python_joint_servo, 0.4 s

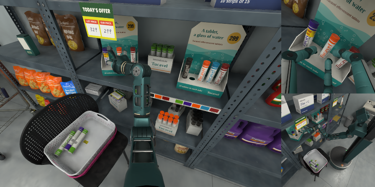R joints -10 49 95 54 -76 69, 722 228 529, 91 36 -21, 37 -93 -1, 37, tips 0 -40 153, 19 11 152, -16 9 152. Torso joints 310. Base. Head 9 43. Camera 112 14 851, 73 12 -68, 16 -99 0
arm.servo_j([-0.170, 0.855, 1.651, 0.936, -1.334, 1.213])
arm.gripper.move(0.037)
arm.move_thumb(0.000, -0.040, 0.153)
arm.move_index(0.019, 0.011, 0.152)
arm.move_middle(-0.016, 0.009, 0.152)
torso.move(0.310)
base.move(0.000, 0.000, 0.000)
head.move(0.161, 0.742)

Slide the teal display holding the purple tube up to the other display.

arm.servo_j([-0.425, 0.966, 1.622, 0.549, -1.450, 1.617])
arm.gripper.move(0.036)
arm.move_thumb(0.000, -0.041, 0.152)
arm.move_index(0.019, 0.011, 0.151)
